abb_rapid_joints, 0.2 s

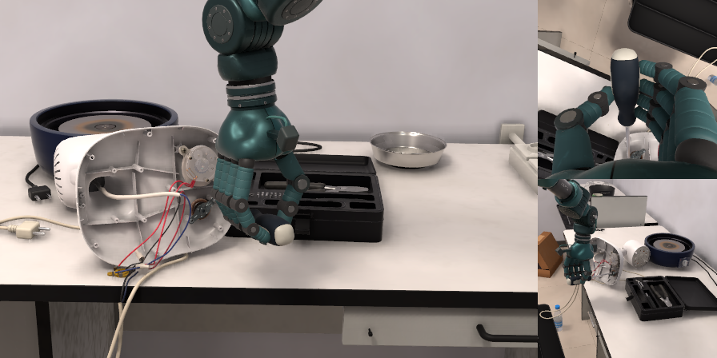R joints -46 39 97 1 54 -69, 408 398 115, -10 -12 -99, -42 90 -7, 24, tips 0 -24 145, 35 19 146, 12 19 146, -12 18 146, -35 15 146. Camera -571 403 510, 94 -1 -33, 0 -100 2
MoveAbsJ [-46.1,38.7,96.7,1.0,53.8,-69.4], vmax, fine, tool0;
g_MoveTo 23.8;
Set_thumb [0.0,-23.5,144.6];
Set_index [34.5,18.8,146.4];
Set_middle [11.5,19.4,145.6];
Set_ring [-11.5,17.5,146.2];
Set_little [-34.5,15.4,146.1];

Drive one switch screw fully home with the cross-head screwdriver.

MoveAbsJ [-44.1,38.3,97.6,-3.6,52.2,-68.3], vmax, fine, tool0;
g_MoveTo 9.2;
Set_thumb [0.0,4.0,133.3];
Set_index [34.5,6.2,141.8];
Set_middle [11.5,6.4,140.6];
Set_ring [-11.5,7.7,143.2];
Set_little [-34.5,5.1,142.5];
